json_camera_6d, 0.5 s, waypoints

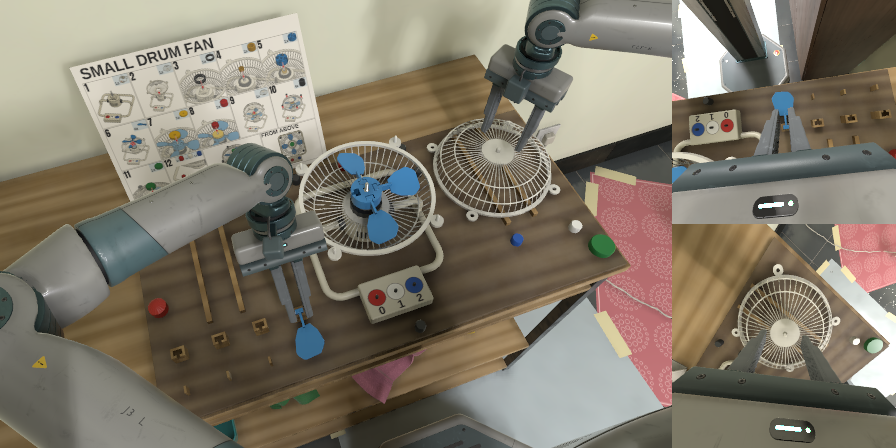R 324 -173 937, 2 51 86, 75 56 -35, 64. L -60 141 796, 16 81 57, -94 30 -15, 16. Base. Camera 849, -2 -51 -86
{"right": {"position": [0.324, -0.173, 0.937], "rotation": [0.656, -0.656, 0.373, 0.754, 0.556, -0.349], "gripper": 0.064}, "left": {"position": [-0.060, 0.141, 0.796], "rotation": [0.287, 0.514, -0.809, -0.944, 0.295, -0.147], "gripper": 0.016}, "base": [0.000, 0.000, 0.000]}

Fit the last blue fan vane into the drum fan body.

{"right": {"position": [0.324, -0.173, 0.937], "rotation": [0.656, -0.656, 0.373, 0.754, 0.556, -0.349], "gripper": 0.064}, "left": {"position": [-0.058, 0.163, 0.837], "rotation": [0.279, 0.515, -0.810, -0.947, 0.288, -0.143], "gripper": 0.016}, "base": [0.000, 0.000, 0.000]}
